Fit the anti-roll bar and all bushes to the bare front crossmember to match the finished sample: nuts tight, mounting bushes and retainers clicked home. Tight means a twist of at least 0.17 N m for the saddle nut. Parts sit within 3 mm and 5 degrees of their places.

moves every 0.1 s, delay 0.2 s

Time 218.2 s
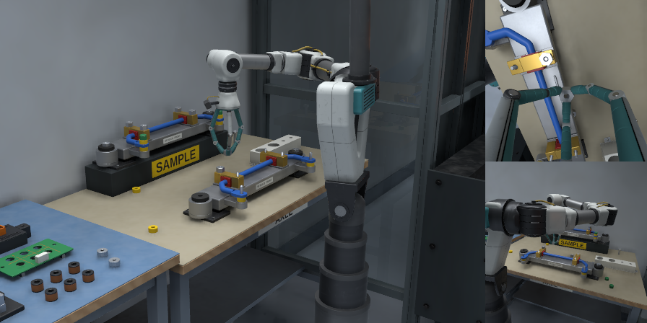C519 R485669779499600500475500597018t500486699i513508699m486509699e555607832

R507499480500441500500t500518494i476485489m523486490
R507499480500440500500t500520493i474484488m526484488
R507499480500440500500m526485488
R507499479500440500500
R507499479500443500500
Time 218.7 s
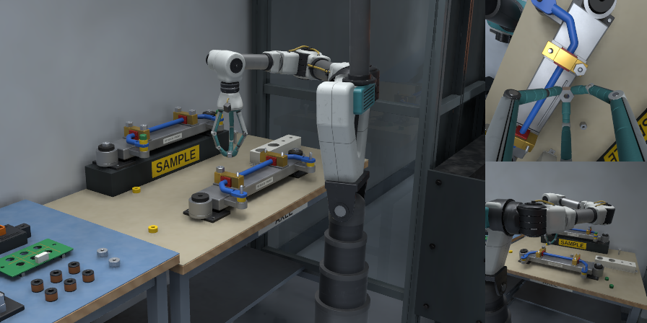C519 R487669771500600500412500548017t500486699i513508699m486508699e552606831

R507501477500448500500e492500497
R509503472500457500500
R511506465500467500500
R511507466500480500500t500516494i477486490m522487490
R509506472500490500500t500513496i481488492m518489493
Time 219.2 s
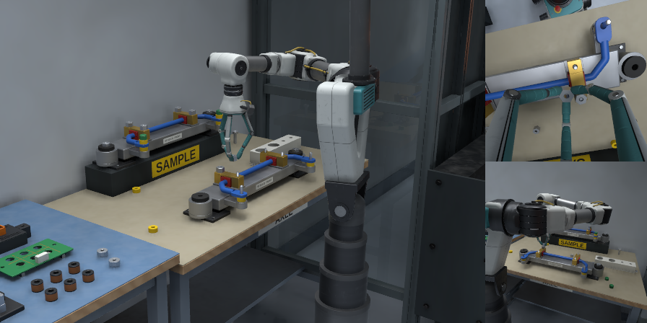C519 R490669763500600500404500471017t500486699i513508699m486508699e547607829

R506504483
hold
hold
hold
hold
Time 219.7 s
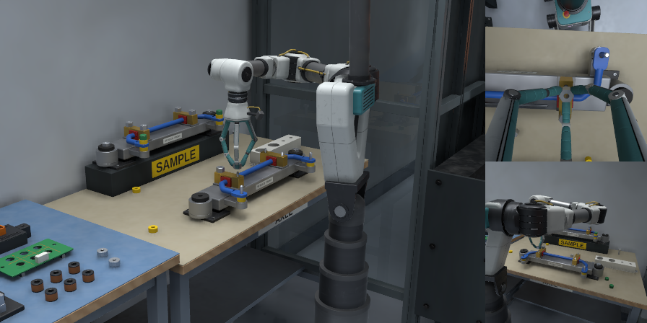C519 R494672753500600500411500454018t500485699i513508699m486508699e541608827

R500500499500495500500
R500502499500489500500
R500504499500484500500
R501505499501482500500
R501507499501486500500
R501508499
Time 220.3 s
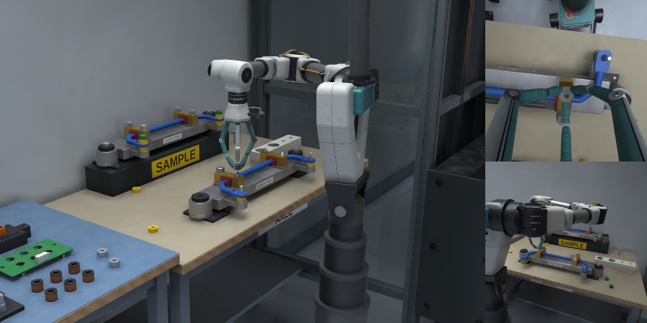C519 R494673753500600500416500445018t500485699i513508699m486508699e541609827

R500509499500497500500
R499508499500503500500
R499506499500521500500
R500502498500543500500
R500500498500559500500t500515495i479488492m519489492e503500501
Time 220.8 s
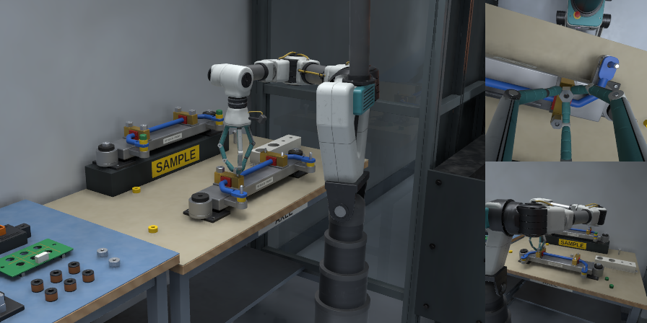C519 R494677753500600500423500436018t500485699i513508699m486508699e542611827

R500499498500566500500t500518494i476488490m521487491
R500499499500567500500t500520493i474487489m523486489
R500499499500567501500t500521493i473486488m524485489
R500499499501567501500t500521492m525485488
R500499499501568500500t500518493i476487489m522486490
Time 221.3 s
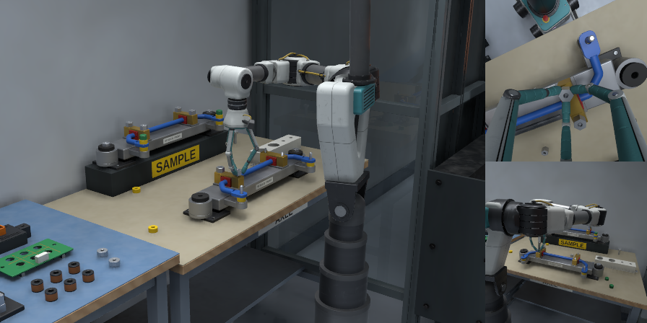C519 R494677753500600500400500506018t500485699i513507699m486508699e542611827

R499499499500568500500t500520493i473486488m524485489e502501500
R499499499500568500500
R500499499500568501500m525485488
R500499499500567500500
R500499499500567500500e503500501
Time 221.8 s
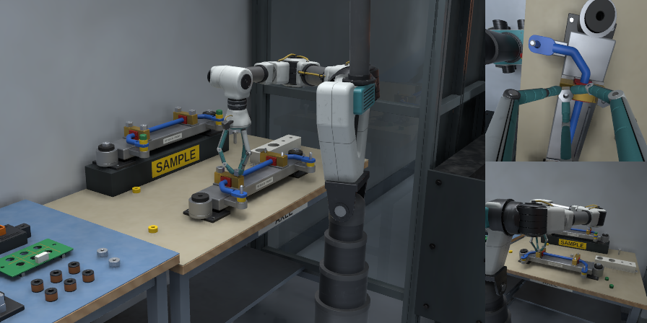C519 R494677753500600500449500586017t500485699i513507699m486507699e541612826

R500499499500567500500
R500499498501568500500
R500499498501568500500
R500499498501568500500
R500499499500568501500
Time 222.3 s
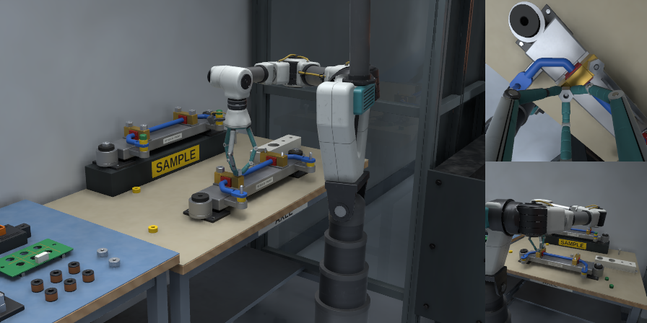C519 R494678753500600500543500590017t500485699i513507699m486508699e542613827

R501499499500567501500e505500502
R501499499500567500500
R500498498500567500500t500516494i477487490m521485490
R500499498500568500500t500513496i481490493m517488493
R500498498500568500500t500515496i479489492m518487492
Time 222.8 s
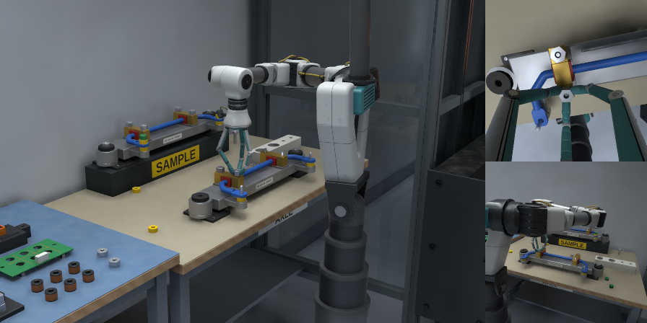C519 R494678753500600500599500515017t500486699i513507699m486508699e542613827

R500498498500568500500t500517494i476487490m521485490
R500499498500567500500t500519493i474486488m523484489e502502500
R500499498500567500500t500520492i472485487m524483488
R500498498500567500500t500520493
R500498498500568500500
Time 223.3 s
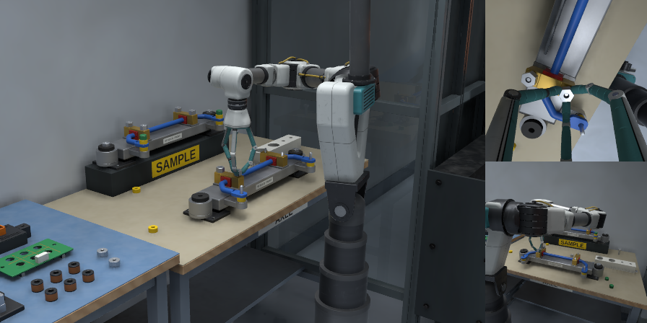C519 R494678753500600500568500427018t500486699i514508700m487508699e542615826

R500498498500568500500e502501500
R500498498501564500500
R500498498500546500500
R499498498500525500500
hold
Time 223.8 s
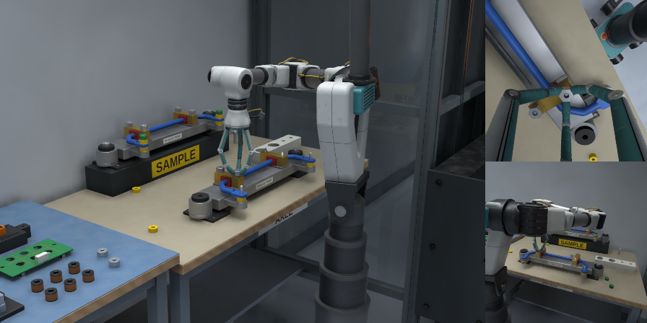C519 R494678753500600500478500402017t500485699i513507699m487508699e541616826

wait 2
Rt500515495i479489491m518487492
Rt500505499i493496498m506496498
Rt500499500i501500500m499500500
Rt500499500i501501500m499501500
R500499498t500499500i501501500m498501500
Rt500499500i501501500m498501500
Rt500495499i504503499m495503500
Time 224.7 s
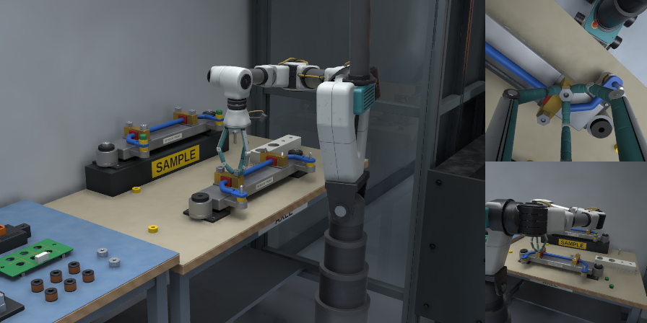C519 R493677753500600500457500410022t500482700i516508700m485508699e541616826

Rt500491499i506505499m494504500
Ri505504500
R501499499t500497500
R501499499500496500500
R501499499500477500500
R501499499500456500500
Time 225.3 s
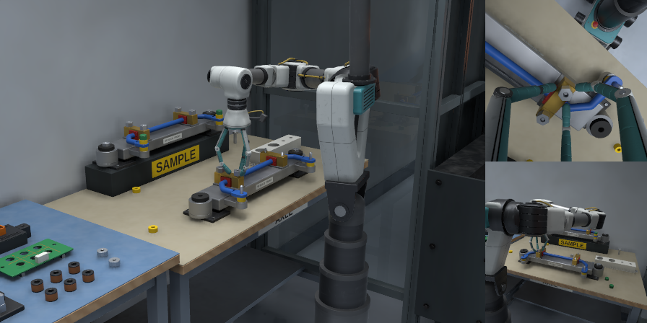C519 R493678753500600500457500410038t500473699i522513700m479513699e541616826

R500499499500439500500
R500499499500432500500e503496502
R500500498500430500500
R501500498500430500500
R501500498500430500500
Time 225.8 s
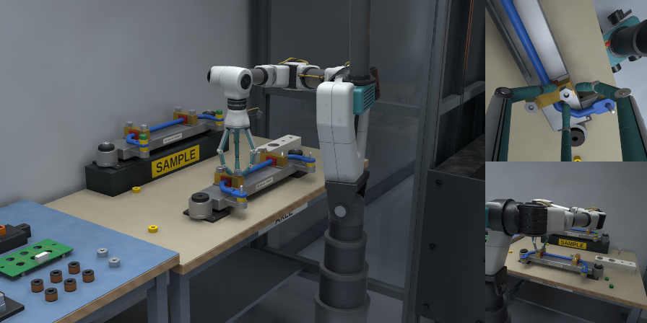C519 R493678753500600500515500401038t500474699i522513700m478513699e541616826

R501499499500430501500
R500499499500430501500e504496502
R500499499500430500500
R500499499500430500500
R500499499500429500500
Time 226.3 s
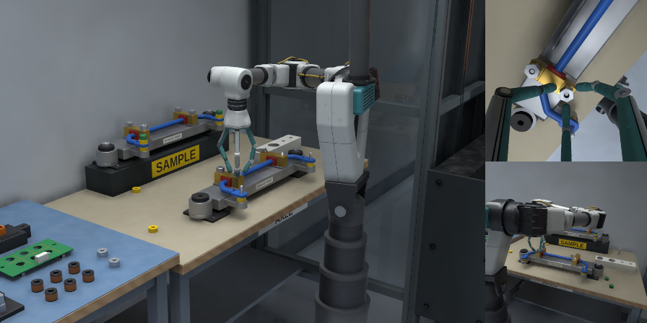C519 R494678753500600500592500461038t500474699i522513700m478513699e542615826

R501500499500429500500
R501500499500429500500e503498501
R501500498500430500500
R500499498500430500500
R501499498500430500500
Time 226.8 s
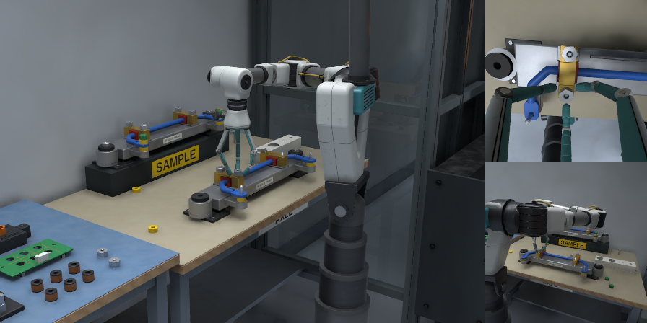C519 R494678753500600500582500558038t500474699i522513700m478513699e541614826

R500499499500430500500e504496503
R500499499500430500500
R500499499500430500500
R501499499500430500500
R501500499500430500500
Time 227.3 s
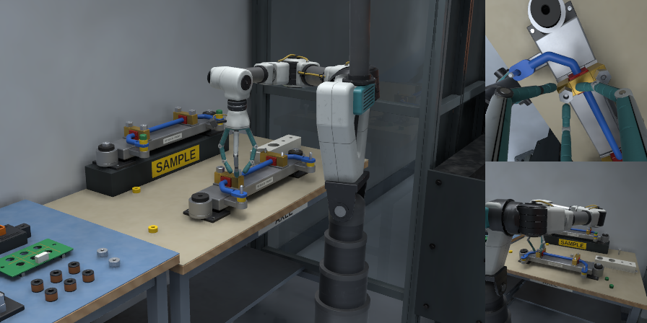C519 R493678753500600500494500600038t500474699i522513700m478513699e541612826

R501500499500430500500
R500500498500429500500e503498501
R500499498500429500500
R500499498500433500500t500502501i497498500m502499501
R501499499500453500500t500507501i495497500m506496501
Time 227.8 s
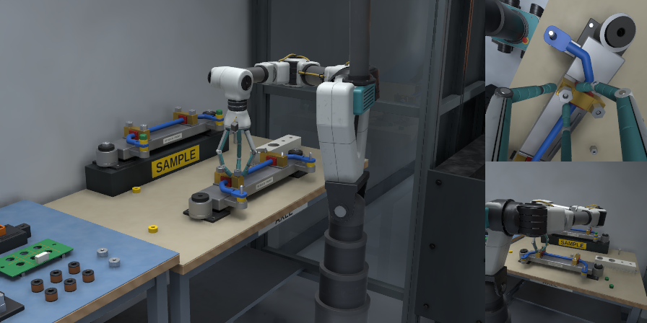C519 R494678753500600500412500548038t500474699i522513700m478513699e542612827

R501500499500474500500t500510500m504498500
Rt500506500i495497500m505497500
Rt500502499i498499499m502499499
Rt500505498i494497498m507496498
R500499498501504500500t500510497i489494496m512493496
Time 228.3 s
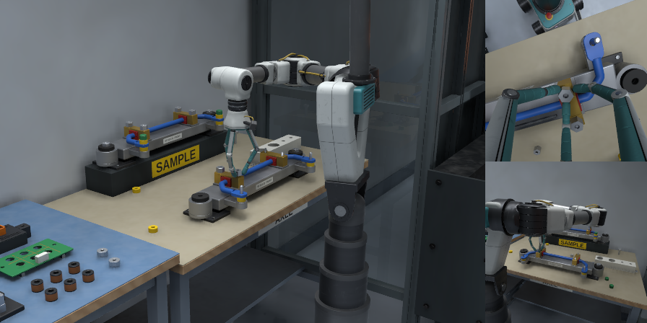C519 R494679753500600500401500487025t500482700i517510700m483510700e542612827

R500499498501523500500t500514495i484491494m517490493
R500498498500545500500
R500498498500562500500e503500502
R500498499500568500500
R500498498500570500500m515490494
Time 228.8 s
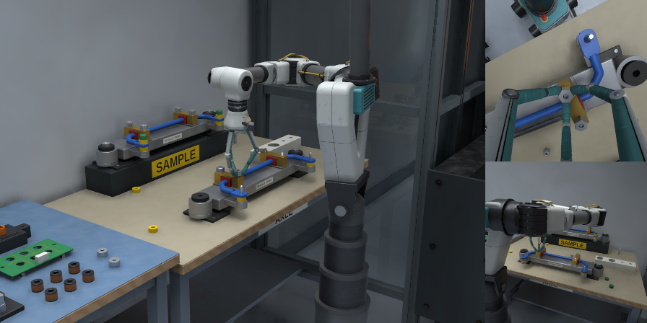C519 R494679753500600501400500507018t500484699i513507698m487508699e542612826

R500498498500570500500
R500498498500571501500
R500498498500571501500e504499502
R500498498500570500500
R500498499500570500500
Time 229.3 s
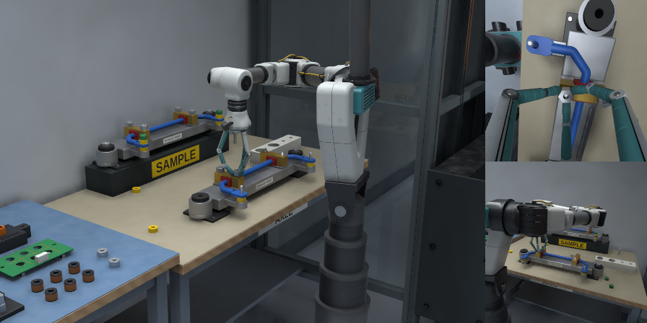C519 R494679753500600500452500588018t500484698i513508698m487508699e542613826

R500498499500570500500
R500498498501571500500
R500498498501571500500
R500498498500571500500
R500498499500570501500
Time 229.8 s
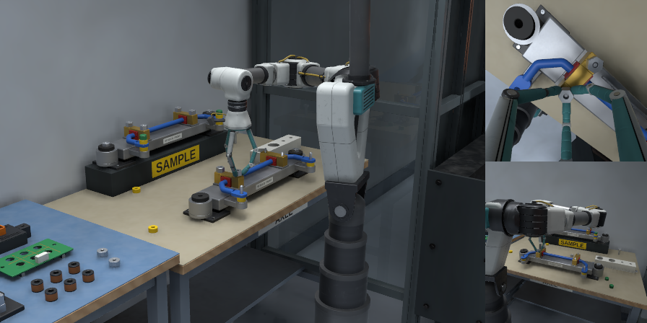C519 R494679753500600500549500587018t500485698i513508698m487508699e542613826

R500498499500570501500e505499502
R500498499501570500500
R500498498500570500500
R500498498500571500500t500511497m514488494
R500498499500571500500
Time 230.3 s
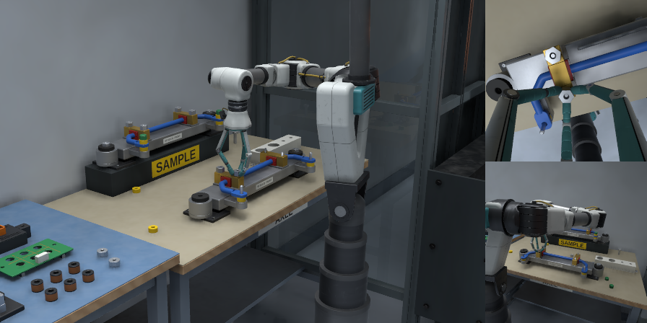C519 R494679753500600500600500504018t500485698i514508699m487509699e542614826

R500498499500571500500
R500498499501570500500
R500498499501570500500e503500502
R500498498501570500500
R500498499500570500500
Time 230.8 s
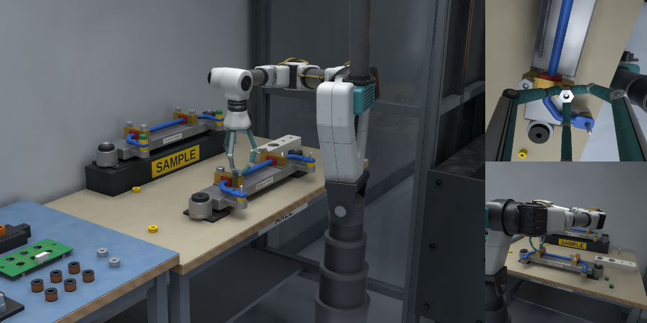C519 R494679753500600500556500417018t500485699i514508699m487508699e542616826

R500498499500567500500t500509497i488494495m510491495
R500498499500548500500t500503499i496498499m503497499
Rt500499500i500501500m499500500
Rt500499500i501501500m499501500
R501498498500502500500t500499500i501501500m498501500
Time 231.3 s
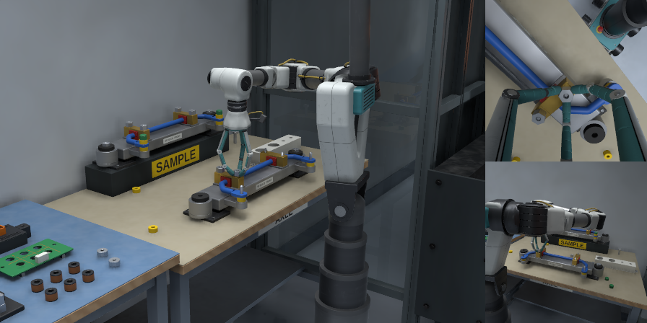C519 R494679753500600500464500407019t500484699i514508699m487508699e542617826

Rt500498500i501501500m498501500
Rt500494500i504503500m494503500
Rt500493500i505503500m494503500
R500499499t500495500i504503500m495502500
Ri502502500m497501500
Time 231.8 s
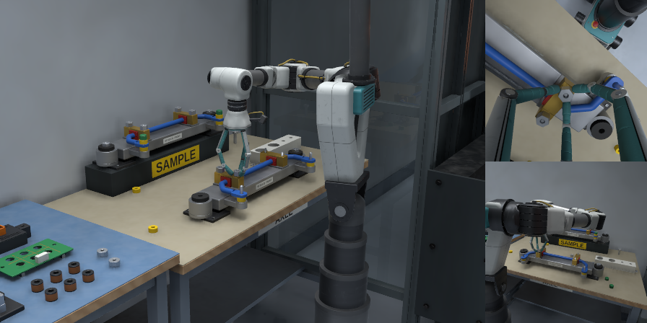C519 R494678753500600500457500410026t500480699i517509699m484510699e542617826

hold
hold
R501499499500477500500i501500500
R501499499500454500500
R501499498500436500500e503495502
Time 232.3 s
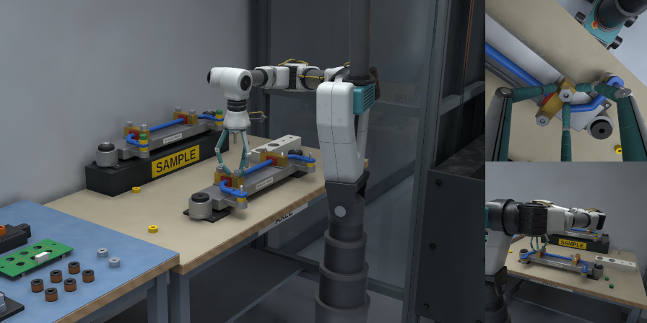C519 R493678753500600500457500410037t500475699i521513699m478513699e542617826

R501499498500431500500
R500499498500430500500
R501499499500429500500
R500499499500429500500
R501499499500429500500
